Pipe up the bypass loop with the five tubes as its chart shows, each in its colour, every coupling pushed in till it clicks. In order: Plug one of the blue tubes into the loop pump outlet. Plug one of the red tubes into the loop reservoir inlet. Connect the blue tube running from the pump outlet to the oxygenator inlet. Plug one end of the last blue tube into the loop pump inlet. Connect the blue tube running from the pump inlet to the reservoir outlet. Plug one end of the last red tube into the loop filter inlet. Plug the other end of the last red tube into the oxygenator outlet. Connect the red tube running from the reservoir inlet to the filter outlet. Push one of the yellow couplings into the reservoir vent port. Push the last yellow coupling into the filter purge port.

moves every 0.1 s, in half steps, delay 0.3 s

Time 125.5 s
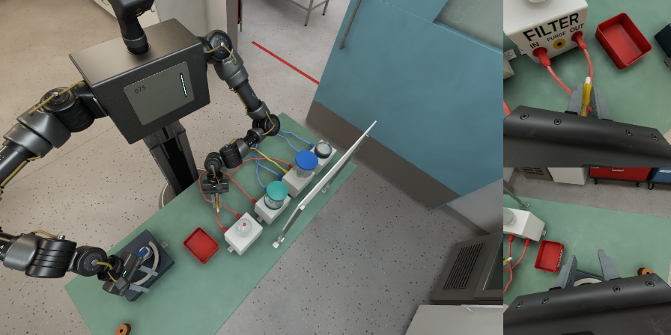C560 R431716263555581482468500405040e334639285 L477754341509580440401501486017e529706423

L515498484492458497500
L515500484492458497500
L516500485492458497500
L516504485492458497500
L522512480493464495500
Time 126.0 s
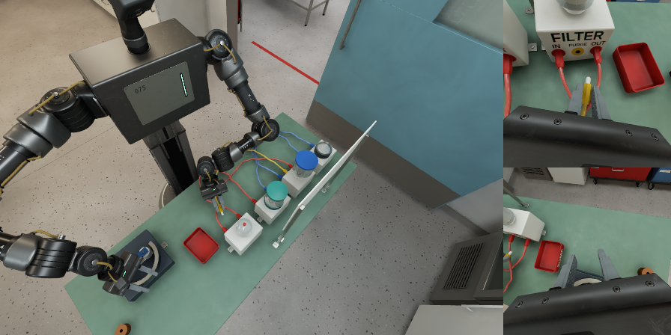C560 R431716263555581482468500405040e334639285 L480754338529575441410501456017e527703415

L528522471493470495500
L535526468496482496500
L534524469499492499500
L522516480
L510508491
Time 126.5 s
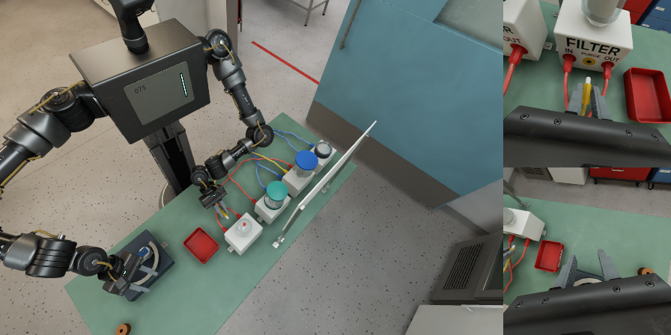C560 R431716263555581482468500405040e334639285 L485756333548571448427500432017e521703406

hold
hold
hold
hold
hold
